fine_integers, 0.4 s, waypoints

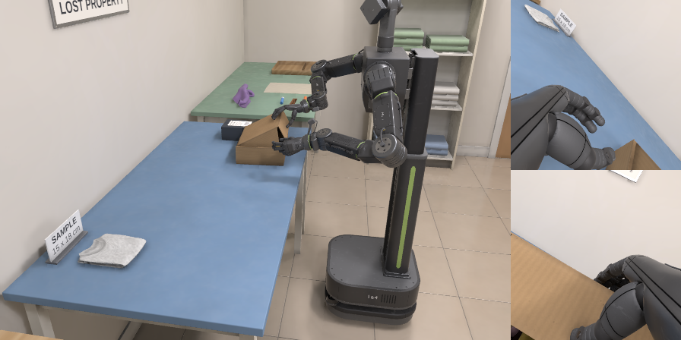R 472 -12 158, 49 33 -81, 84 7 54, 60, tips 13 8 105, 18 78 106, 3 83 106, -10 88 103, -23 78 91. L 456 234 155, 73 -66 -19, -63 -75 18, 27, tips 13 -19 105, 20 -59 105, 5 -59 105, -9 -34 55, -18 -33 50. Base. Camera 227 1909 821, 17 -89 -42, -98 -19 -1
47234,-1237,15831,18320,21622,8903,6011,1349,765,10523,1768,7815,10610,337,8256,10555,-1043,8762,10273,-2324,7803,9063,45583,23404,15545,19886,-5537,15268,2692,1280,-1950,10453,1957,-5911,10547,496,-5892,10500,-853,-3401,5512,-1802,-3291,4984,0,0,0

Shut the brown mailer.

47227,-1236,15768,18311,21605,8970,4348,1249,1178,10522,1768,7535,10615,337,8056,10555,-1040,8778,10269,-2330,7735,9051,45595,23413,15541,19884,-5534,15269,2645,1207,-2025,10455,1958,-5895,10544,499,-5935,10494,-855,-3405,5528,-1749,-3326,4898,-10,-9,0
